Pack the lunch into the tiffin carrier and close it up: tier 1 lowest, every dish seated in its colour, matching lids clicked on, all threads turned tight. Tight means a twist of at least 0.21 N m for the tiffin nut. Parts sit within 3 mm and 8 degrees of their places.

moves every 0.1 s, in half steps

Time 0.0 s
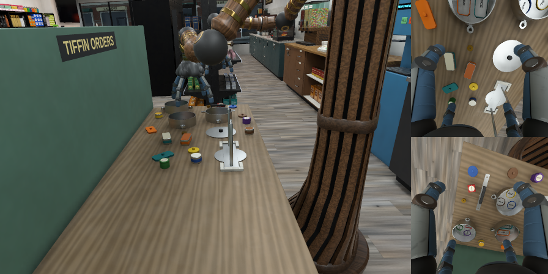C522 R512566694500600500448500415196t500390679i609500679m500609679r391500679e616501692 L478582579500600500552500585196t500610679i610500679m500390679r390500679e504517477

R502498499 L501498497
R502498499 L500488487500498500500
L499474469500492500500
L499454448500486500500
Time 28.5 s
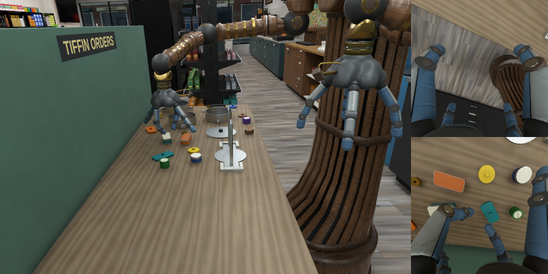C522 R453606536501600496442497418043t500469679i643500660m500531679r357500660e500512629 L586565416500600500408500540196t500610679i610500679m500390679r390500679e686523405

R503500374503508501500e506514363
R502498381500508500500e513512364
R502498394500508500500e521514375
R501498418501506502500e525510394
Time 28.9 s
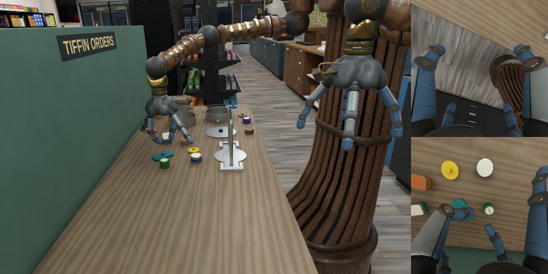C522 R453606509502600498437500422043t500469679i643500660m500531679r357500660e503514600 L586565416500600500408500540196t500610679i610500679m500390679r390500679e686523405

R503502442501504502500
R501498472
hold
hold
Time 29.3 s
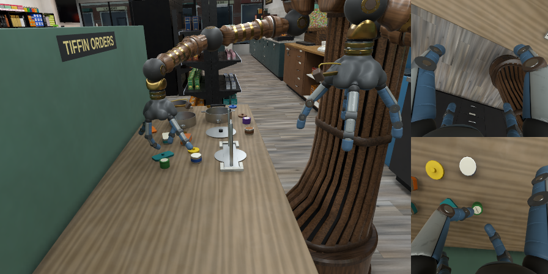C522 R453606501502600499436500423042t500469679i643500660m500531679r357500660e506515590 L587565416500600500408500540196t500610679i610500679m500390679r390500679e686523405

hold
hold
hold
hold
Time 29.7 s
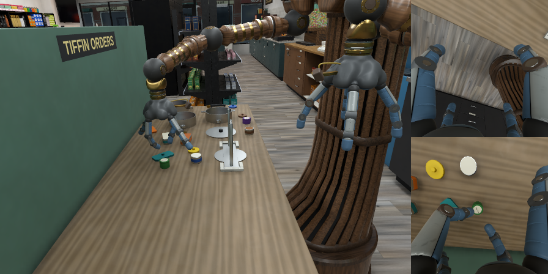C522 R453606501501600499436500423042t500469679i643500660m500531679r357500660e506515590 L587565416500600500408500540196t500610679i610500679m500390679r390500679e686523405

hold
R501498506
hold
hold
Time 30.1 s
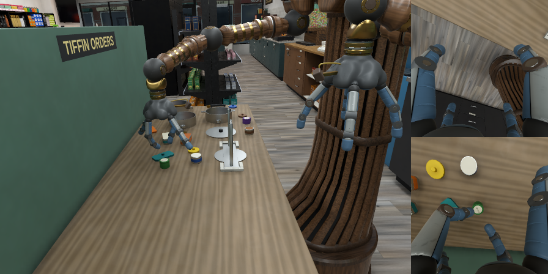C522 R453606502501600499436500423042t500469679i643500660m500531679r357500660e505515591 L587565416500600500408500540196t500610679i610500679m500390679r390500679e686523405

hold
R502516504t500494500m500506500
R498538505
R497554506500502500500
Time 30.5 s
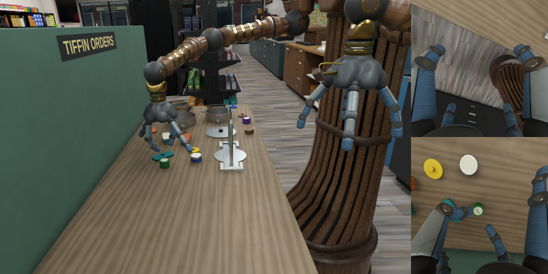C522 R452611502502600499436500423051t500465679i643500660m500535679r357500660e506518590 L587565416500600500408500540196t500610679i610500679m500390679r390500679e686523405

R494556506
R498550505
R502538504e511520483
R504526503
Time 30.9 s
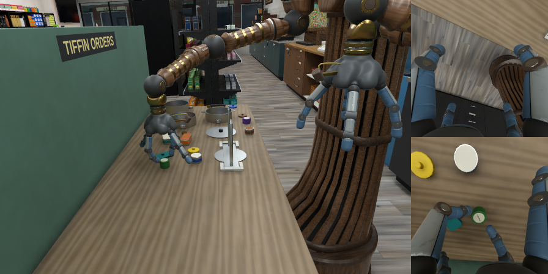C522 R452622502502600499435500424054t500463679i643500660m500537679r357500660e508525587 L586565416500600500408500540196t500610679i610500679m500390679r390500679e686523405

R501516502
hold
R502500504
hold
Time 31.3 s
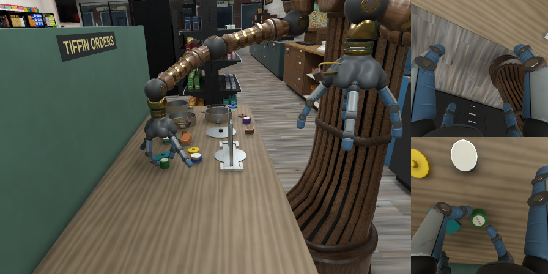C522 R451624502502600499435500424054t500463679i644500660m500537679r357500660e509526586 L587565416500600500408500540196t500610679i610500679m500390679r390500679e686523405

hold
Rt500503500m500498500r497500497
Rt500506500m500495500
hold
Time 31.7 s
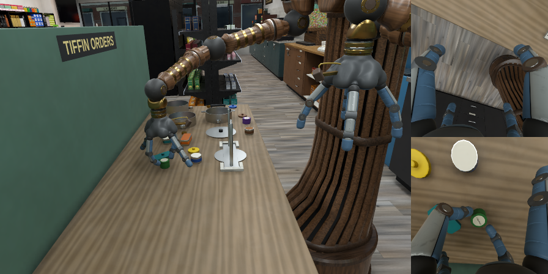C522 R451624502502600499435500424048t500467679i644500660m500534679r357500661e508526586 L587565416500600500408500540196t500610679i610500679m500390679r390500679e686523405

Rt500506500m500495500r497500497
Rt500506500m500495500
Rt500506500m500495500
Rt500506500m500495500
